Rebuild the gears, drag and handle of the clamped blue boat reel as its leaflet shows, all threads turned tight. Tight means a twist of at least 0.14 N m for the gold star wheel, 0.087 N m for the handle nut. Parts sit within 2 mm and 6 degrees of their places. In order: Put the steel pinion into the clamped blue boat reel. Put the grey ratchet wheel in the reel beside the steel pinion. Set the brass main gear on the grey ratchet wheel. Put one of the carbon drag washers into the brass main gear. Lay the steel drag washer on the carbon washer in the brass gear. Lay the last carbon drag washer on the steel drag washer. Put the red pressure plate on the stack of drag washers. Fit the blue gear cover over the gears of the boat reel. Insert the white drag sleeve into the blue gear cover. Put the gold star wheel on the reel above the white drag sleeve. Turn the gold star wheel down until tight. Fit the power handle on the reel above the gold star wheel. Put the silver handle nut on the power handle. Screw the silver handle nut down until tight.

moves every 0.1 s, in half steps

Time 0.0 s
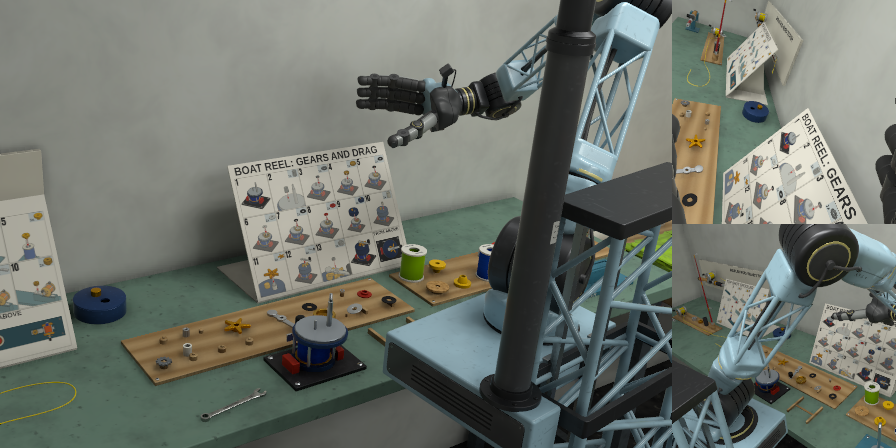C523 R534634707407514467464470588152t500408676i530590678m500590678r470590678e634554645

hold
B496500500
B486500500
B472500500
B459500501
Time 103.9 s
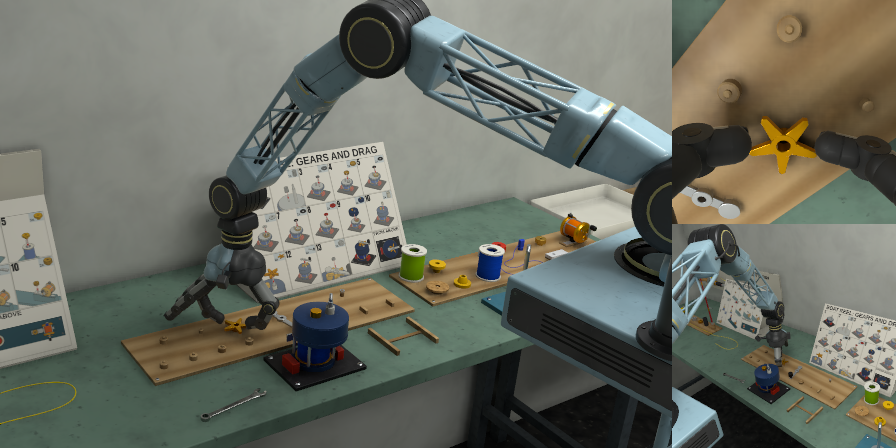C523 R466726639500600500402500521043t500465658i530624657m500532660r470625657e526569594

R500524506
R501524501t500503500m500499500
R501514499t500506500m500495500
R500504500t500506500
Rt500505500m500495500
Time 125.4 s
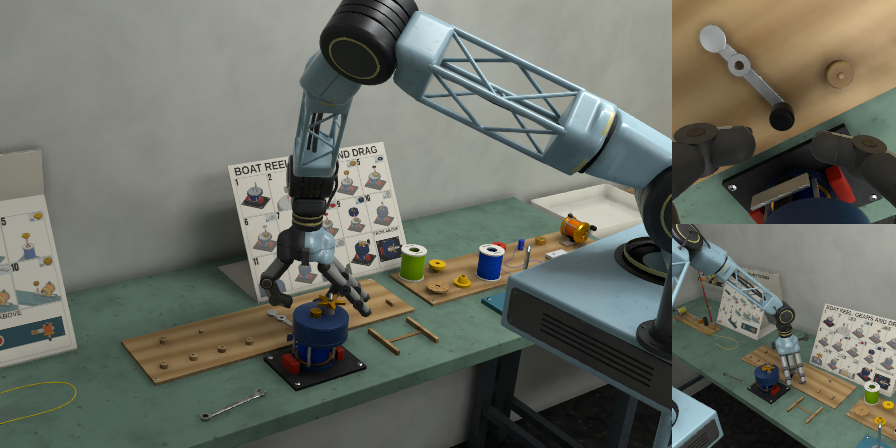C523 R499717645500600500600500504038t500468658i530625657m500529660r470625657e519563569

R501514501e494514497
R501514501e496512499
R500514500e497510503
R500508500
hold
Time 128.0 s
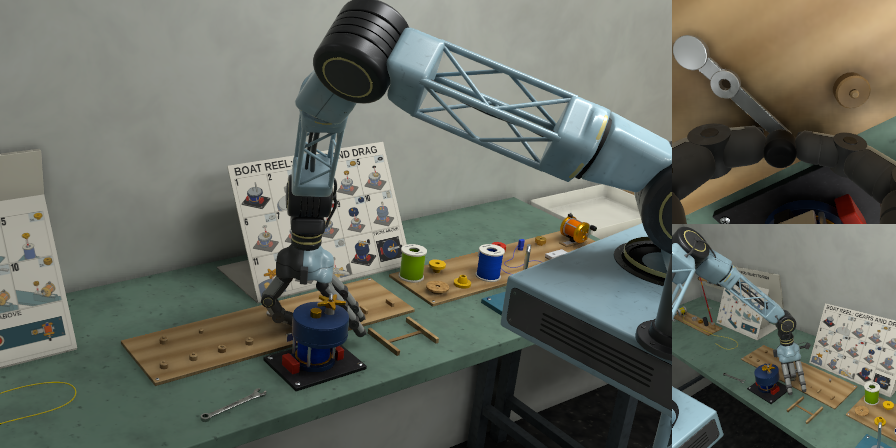C523 R499726645500600500600500502017t500476657i530617663m500516659r470618663e517570571

R501434499i500492505r500492506
R501422499500496500500t500508497i500492505r500492505e513448474
R510420495500486500500i500492505r500492505e517442472
R519422488500472500500i500492505r500492505
R536428479500450500500t500507497i500492505r500492505
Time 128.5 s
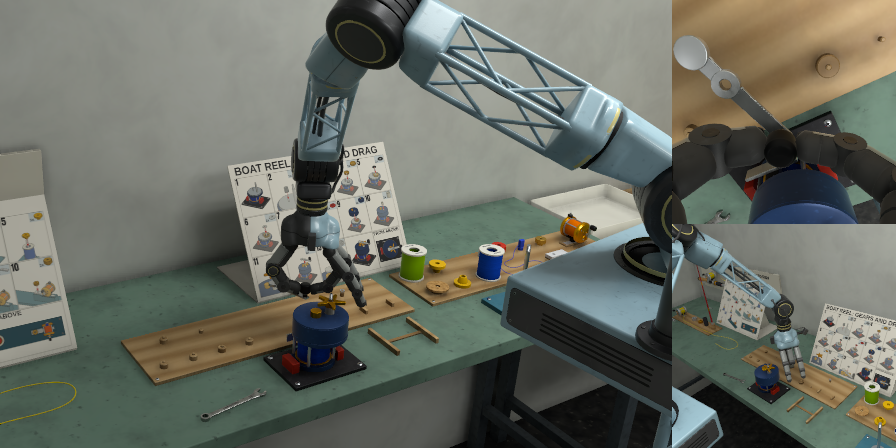C523 R501708644500600500600500509016t500477658i530607670m500517659r470607670e522554565

R551436471500432500500i500492504m500489495r500492504
R561446467499422499500i500491504
R561456464499418499500
R561460464499416499500r500496502
R561460464500418500500
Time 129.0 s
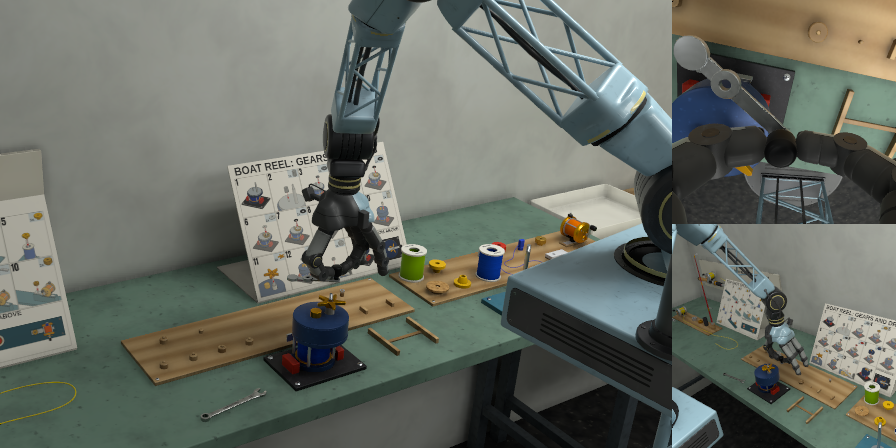C523 R517692635500600500566500575016t500477658i530595676m500517659r470598675e537531568

R558464467500422500500e560436509
R551472468499428499500e550450508
R535494477500450497500e529474513
R518512489499476499500e509496517
R507514498499492499500e499506513
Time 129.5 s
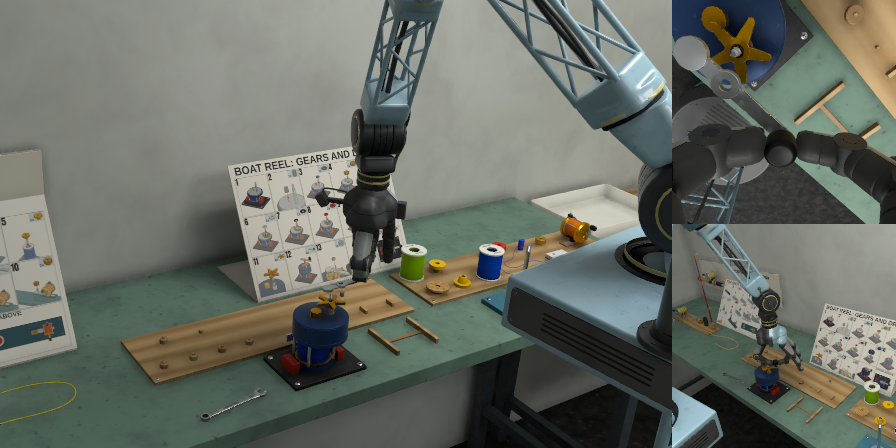C523 R528688628500600500518500598016t500477658i530595676m500517659r470595677e548520572

R500506500e499504504
Re499502501
hold
hold
R492504503
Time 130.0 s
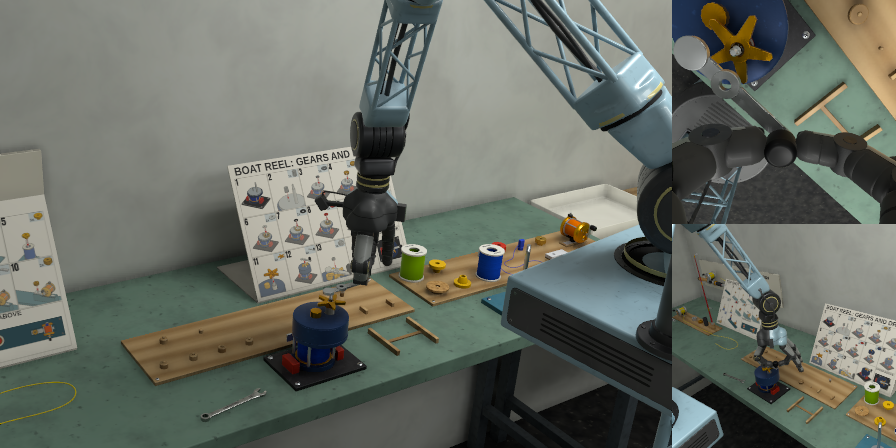C523 R528689628500600500517500598016t500477658i530595676m500517659r470595677e548520573

R485508505500502503500
R482510505
R485508505
R489510503499500501500
R494514500
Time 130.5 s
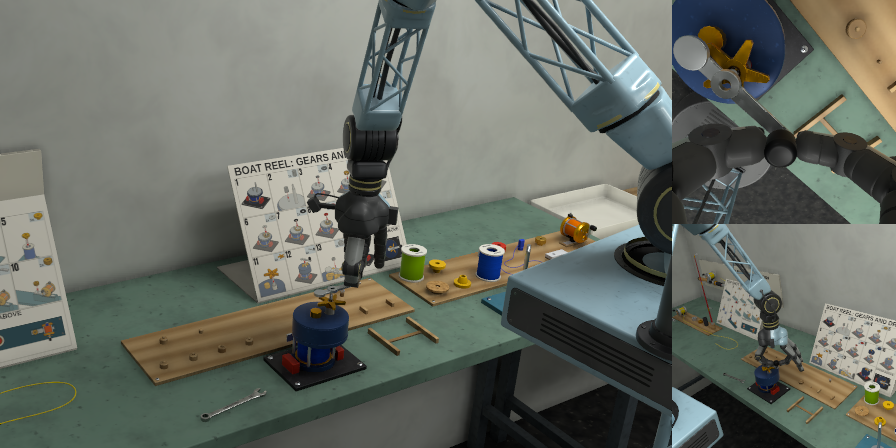C523 R524691629499600500518501598016t500477658i530595676m500517659r470595677e546523574

R500518500
R501518501
R500516500
R500514500
R503510500
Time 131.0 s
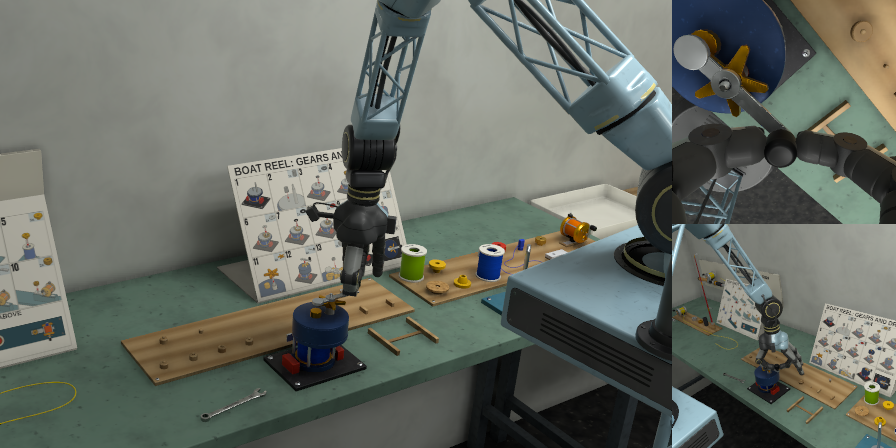C523 R524696629499600499518501598016t500477658i530595676m500517659r470595677e545526577

hold
hold
R500498500
Rt500505498m500492497
Rt500502499m500497499
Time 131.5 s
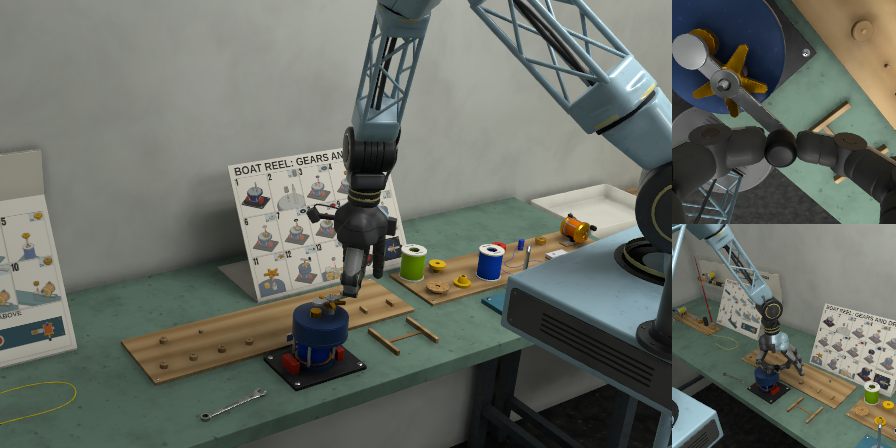C523 R524696629499600499518501598017t500477658i530595676m500517659r470595677e545526578

R500500500t500499500m500500499
Rm500500499
Rt500499500m500500499
Rt500499500m500501500
Rt500497500i500502499m500503500r500502499
Rt500493500i500511495m500509500r500511494
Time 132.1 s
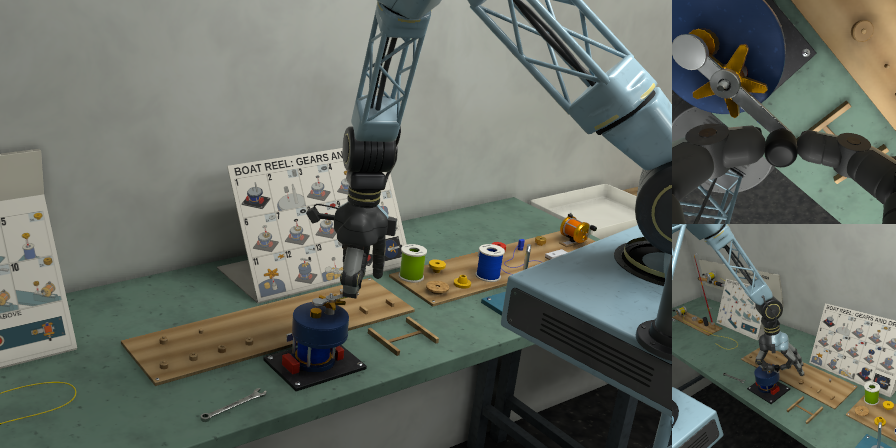C523 R524696629499600499518501598021t500475658i530595676m500519660r470595677e545526578

Ri500516491r500517491
Rt500497500i500521488m500505500r500519489
Rt500501500i500519487r500516489
Rt500501500i500514490r500511491
R500496500t500501500i500507494r500509492
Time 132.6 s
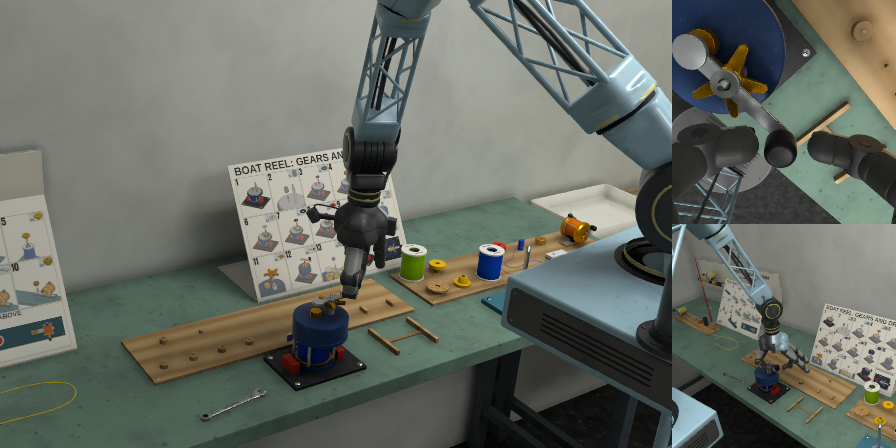C523 R524696629499600499518501598033t500471657i530620661m500527660r470618663e545526578

R500478500i500504497r500507494
R500458503t500502500i500501499m500499500
R502442513500504500500t500505500i500502498m500495500
R498444528500512500500
R496482557500522500500m500495500e486514501
